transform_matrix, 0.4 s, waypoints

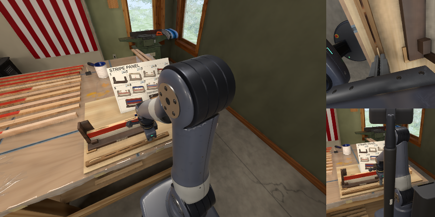R 378 46 44, 0 0 -100, 100 1 0, 3. Base. Camera 16 121 628, 66 -28 -70, -39 -92 0
matrix: -0.006 1.000 -0.001 0.378 1.000 0.006 -0.002 0.046 -0.002 -0.001 -1.000 0.044; gripper: 0.003
base: 0.000 0.000 0.000

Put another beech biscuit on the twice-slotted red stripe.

matrix: -0.005 1.000 -0.001 0.380 1.000 0.005 -0.002 0.047 -0.002 -0.001 -1.000 0.061; gripper: 0.000
